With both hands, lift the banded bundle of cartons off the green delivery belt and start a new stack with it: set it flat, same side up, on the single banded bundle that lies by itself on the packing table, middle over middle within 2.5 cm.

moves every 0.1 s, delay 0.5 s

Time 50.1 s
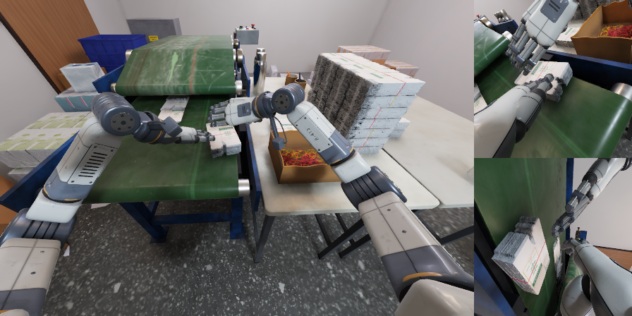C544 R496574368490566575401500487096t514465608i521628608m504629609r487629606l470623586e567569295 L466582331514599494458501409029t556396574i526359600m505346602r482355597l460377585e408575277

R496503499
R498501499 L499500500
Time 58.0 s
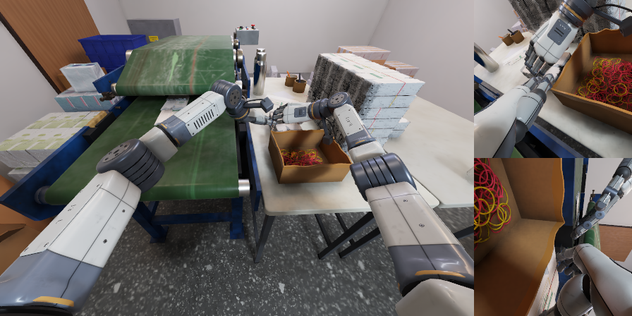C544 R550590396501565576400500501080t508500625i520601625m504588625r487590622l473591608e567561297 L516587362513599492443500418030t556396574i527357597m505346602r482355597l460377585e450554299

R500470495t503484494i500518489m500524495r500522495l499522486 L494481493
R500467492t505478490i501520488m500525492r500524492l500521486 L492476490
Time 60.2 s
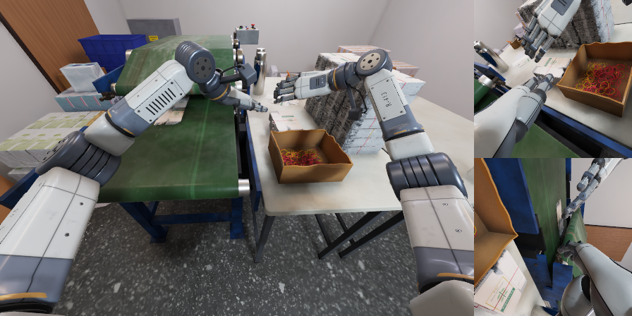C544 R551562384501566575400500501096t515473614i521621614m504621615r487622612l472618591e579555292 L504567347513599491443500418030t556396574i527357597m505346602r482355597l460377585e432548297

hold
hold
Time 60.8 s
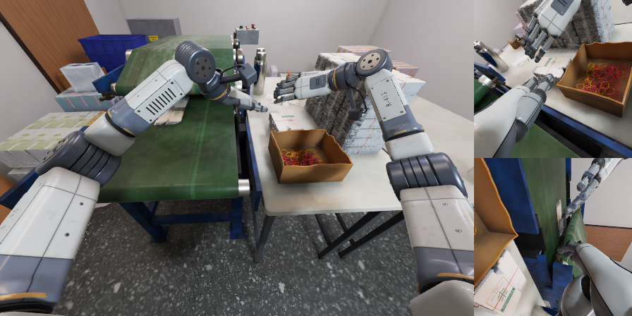C544 R551562384501566575400500501096t515473614i521621614m504621615r487622612l472618591e579555292 L504567347513599491443500418030t556396574i527357597m505346602r482355597l460377585e432548297

done
